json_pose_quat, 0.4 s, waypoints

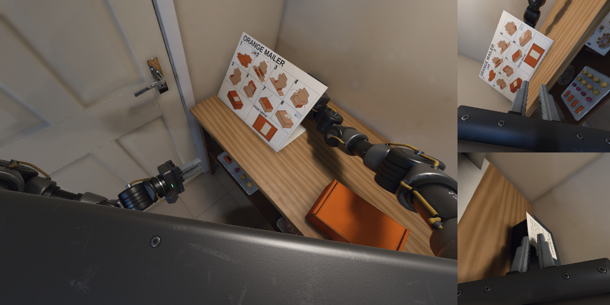R 807 -240 882, 93 29 -21, 29 -28 91, 14. L 375 156 911, 72 -67 -20, -33 -9 -94, 19. Base. Head 8 60. Camera 116 10 1482, 49 7 -87, 14 -99 0
{"right": {"position": [0.807, -0.240, 0.882], "rotation": [0.275, 0.566, 0.534, 0.564], "gripper": 0.014}, "left": {"position": [0.375, 0.156, 0.911], "rotation": [0.166, -0.411, 0.655, -0.612], "gripper": 0.019}, "base": [0.000, 0.000, 0.000], "head": [0.145, 1.052]}

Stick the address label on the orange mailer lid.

{"right": {"position": [0.809, -0.240, 0.886], "rotation": [0.277, 0.568, 0.532, 0.563], "gripper": 0.000}, "head": [0.143, 1.051]}
